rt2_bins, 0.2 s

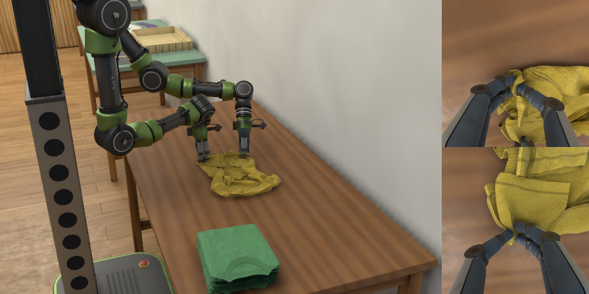R 395 -34 20, 4 -5 -100, -1 -100 5, 0, tips 0 -11 146, 12 6 147, -12 6 147. L 557 -60 20, -1 -5 -100, -35 -94 5, 0, tips 0 9 146, 12 -6 148, -12 -6 147. Base. Camera -49 -1675 876, 27 86 -43, 95 -31 -3

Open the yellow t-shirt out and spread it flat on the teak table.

0 128 128 133 129 128 128 255 128 128 128 128 128 128 128 128 128 129 129 133 128 128 132 255 128 128 128 128 128 128 128 128 128 128 128 128
